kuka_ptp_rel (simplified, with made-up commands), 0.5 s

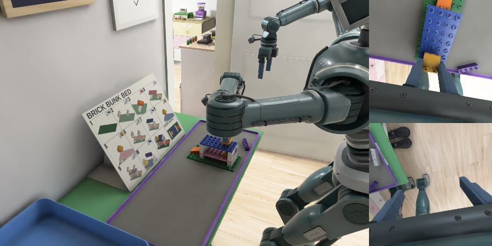R joints -29 129 30 119 118 -70 44, 380 -277 230, 0 0 -100, 0 -100 0, 110. L joints 91 48 -97 122 -92 84 78, 370 161 124, 0 0 -100, 5 -100 0, 30. Torso joints 385. Base. Camera 54 998 675, 45 -75 -49, -86 -51 -1

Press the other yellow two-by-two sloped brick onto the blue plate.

L: PTP_REL {A1 -0.82, A2 -0.85, A3 -0.49, A4 -0.01, A5 -1.12, A6 -0.43, A7 0.85}
L: GRIP(20.5)
